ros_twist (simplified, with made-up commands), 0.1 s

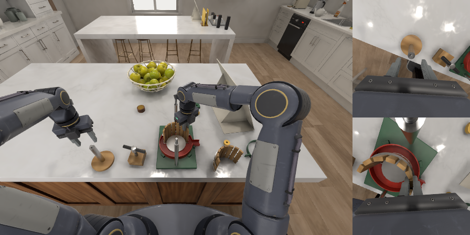R 505 -48 118, 0 0 -100, 59 -81 0, 8. L 378 372 188, 0 0 -100, 33 -94 0, 52. Base. Head 0 47. Camera 52 1 683, 68 0 -73, 0 -100 0

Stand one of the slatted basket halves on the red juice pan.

right_twist: {linear: {x: 0.000, y: 0.000, z: 0.000}, angular: {x: 0.00, y: 0.00, z: 0.00}}
right_gripper: {position: 0.024}
left_twist: {linear: {x: 0.000, y: 0.000, z: 0.000}, angular: {x: 0.00, y: 0.00, z: 0.00}}
left_gripper: {position: 0.052}
cmd_vel: {linear: {x: 0.000, y: 0.000}, angular: {z: 0.00}}
head: {pan: 0.00, tilt: 0.00}
